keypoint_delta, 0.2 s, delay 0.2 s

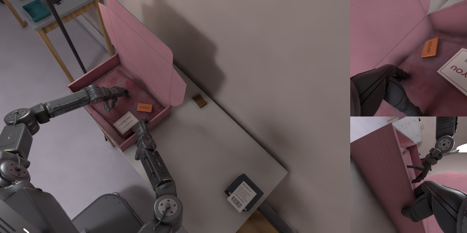R -83 1076 402, 31 83 47, -69 -14 71, 6, tips 13 30 104, 17 47 105, 4 48 106, -11 51 102, -24 50 92. L -219 1102 561, 1 100 2, -73 2 -69, 81, tips 12 11 103, 18 -87 105, 2 -90 105, -11 -90 102, -23 -88 86. Base. Camera 1140, 5 92 40, 100 -6 0

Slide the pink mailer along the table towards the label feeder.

R562501447496499503504500496t501510497i500493497m500495498r501498499l501498500 L562502448498499498498501498t501498500i500498500m500503501r500500500l500500500 B500500500
